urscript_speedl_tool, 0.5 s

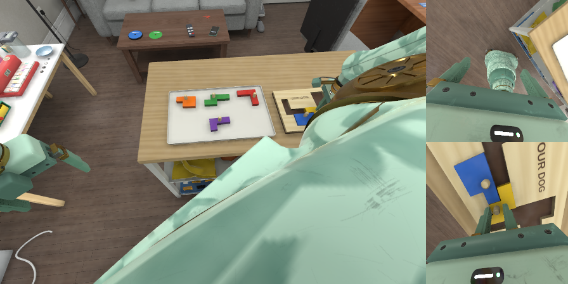R 427 548 426, 0 100 1, 1 -1 100, 26. L -323 352 87, 0 100 0, 75 0 66, 110. Head -41 62. Camera 589, 0 88 47, 100 0 0

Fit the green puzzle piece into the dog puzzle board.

speedl(in_tool([0.090, 0.020, -0.073, 0.00, 0.02, 0.05]), a=5) # right
rq_move(196) # right
speedl(in_tool([0.000, 0.000, 0.000, 0.00, 0.00, 0.00]), a=5) # left
rq_move(0) # left
set_head([0.00, 0.00])
